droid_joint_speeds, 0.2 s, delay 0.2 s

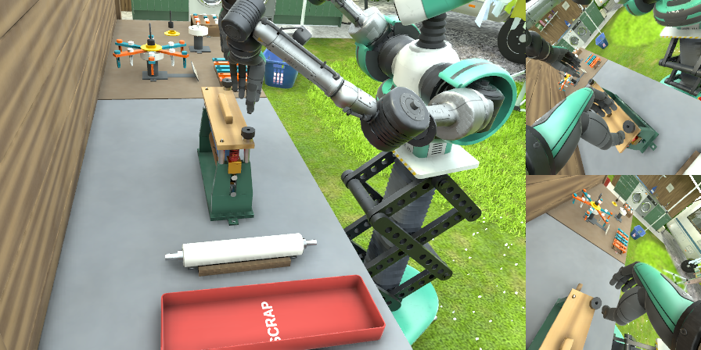R joints 139 6 -128 57 112 -115 127, 564 -150 321, -1 1 -100, -11 -99 -1, 43, tips 15 18 124, 21 76 125, 4 76 125, -12 77 122, -27 79 109. L joints 102 27 -56 55 110 -111 -68, 553 155 308, -1 -1 -100, 31 95 -1, 44, tips 15 -18 124, 21 -76 125, 4 -77 125, -12 -77 122, -27 -79 109. Torso joints 221. Base. Camera 741 957 664, -23 -80 -55, -97 22 8

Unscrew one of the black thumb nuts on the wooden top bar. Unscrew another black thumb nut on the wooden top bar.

[-0.01, -0.04, 0.00, -0.03, 0.00, -0.02, 0.00, 0.55, 0.000, 0.000, 0.000, 0.000, 0.000, 0.000, 0.000, 0.000, 0.000, 0.000, 0.000, 0.000, 0.000, 0.000, 0.000, -0.01, 0.02, 0.01, 0.00, 0.01, -0.01, -0.02, 0.54, 0.000, 0.000, 0.000, 0.000, 0.000, 0.000, 0.000, 0.000, 0.000, 0.000, 0.000, 0.000, 0.000, 0.000, 0.000, 0.000, 0.000, -0.004, 0.00]
